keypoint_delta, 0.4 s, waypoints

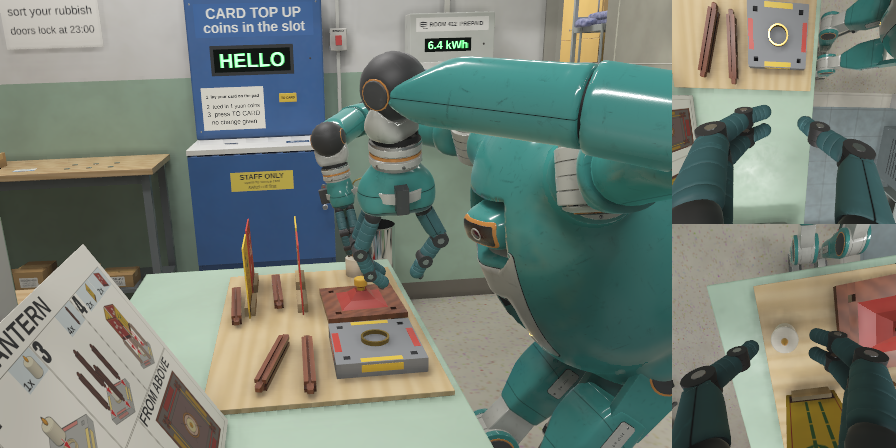R 25 381 1188, 20 98 0, 1 0 -100, 56, tips 0 -37 145, 12 36 146, -12 36 146. L 70 253 671, 4 97 24, 100 -6 8, 29, tips 0 24 144, 12 -22 146, -12 -22 146. Base. Camera 464, -1 27 96, 100 3 0

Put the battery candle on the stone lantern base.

R500516502501501503501501494t500500500i500501500m500501500 L500500500505499501494500500t500502501i500497500m500497500
